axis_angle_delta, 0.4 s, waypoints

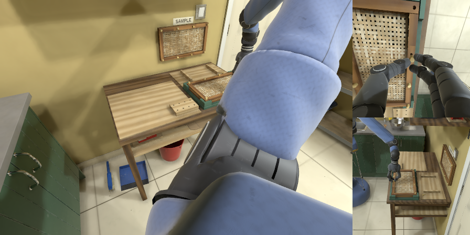R 134 -1021 107, -7 1 -100, -80 59 6, 0, tips 0 -13 176, 15 15 179, -15 5 176. Base. Head -63 42. Camera 89 -84 583, 34 -66 -67, -89 -45 0

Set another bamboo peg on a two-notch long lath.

position: -0.1 -0.1 -1.0; gripper: 0.0; thumb: 0.0 0.5 -0.2; index: 0.0 -1.1 -0.4; middle: 0.0 0.0 0.0
base: 0.0 0.0 0.0
